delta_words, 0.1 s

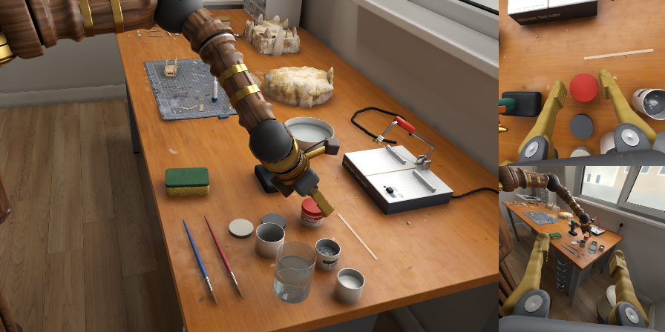R -226 289 203, 51 7 86, 86 8 -51, 100. L 166 549 696, 51 80 30, 51 0 -86, 56. Camera 608, 3 57 82, 100 -6 0

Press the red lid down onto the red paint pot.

R right 0 tipaway 0 L right 3 up 6 away 1
